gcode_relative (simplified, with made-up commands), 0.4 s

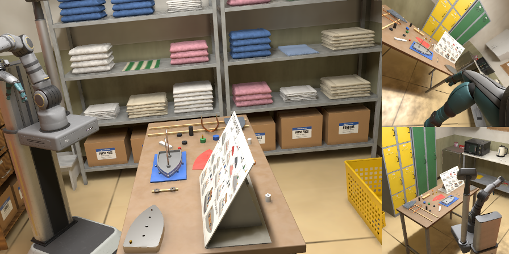R 247 -294 357, 0 0 -100, 100 0 0, 81, tips 13 -10 103, 18 89 104, 3 90 105. Base. Camera 1574 -1191 728, -48 80 -36, 87 48 -9

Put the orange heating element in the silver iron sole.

G91 G1 X-0.4 Y-0.7 Z-0.1
M100 (base) 98.9 -65.8 12.7
